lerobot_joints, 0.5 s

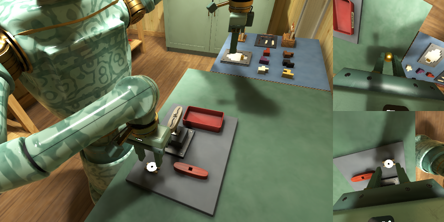R joints 86 34 -75 107 -142 123 105, 474 -131 925, 0 0 -100, -97 -23 0, 40. L joints 140 57 -123 104 143 -105 93, 481 325 1047, 1 0 -100, -35 94 0, 23. Torso joints 273. Base. Camera 715 -331 1368, -48 56 -67, 79 60 -6
{"right_j1.pos": 86.0, "right_j2.pos": 33.7, "right_j3.pos": -75.3, "right_j4.pos": 106.8, "right_j5.pos": -142.4, "right_j6.pos": 123.4, "right_j7.pos": 104.8, "right_grip.pos": 36, "left_j1.pos": 139.9, "left_j2.pos": 56.9, "left_j3.pos": -123.0, "left_j4.pos": 103.7, "left_j5.pos": 142.9, "left_j6.pos": -104.6, "left_j7.pos": 93.5, "left_grip.pos": 21, "t1.pos": 272.7, "forward.pos": 0.0, "left.pos": 0.0, "turn_left.pos": 0.0}

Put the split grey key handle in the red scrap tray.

{"right_j1.pos": 98.8, "right_j2.pos": 26.2, "right_j3.pos": -74.1, "right_j4.pos": 102.1, "right_j5.pos": -136.8, "right_j6.pos": 132.5, "right_j7.pos": 102.4, "right_grip.pos": 36, "left_j1.pos": 139.9, "left_j2.pos": 56.9, "left_j3.pos": -123.0, "left_j4.pos": 103.6, "left_j5.pos": 142.9, "left_j6.pos": -104.6, "left_j7.pos": 93.4, "left_grip.pos": 0, "t1.pos": 272.7, "forward.pos": 0.0, "left.pos": 0.0, "turn_left.pos": 0.0}
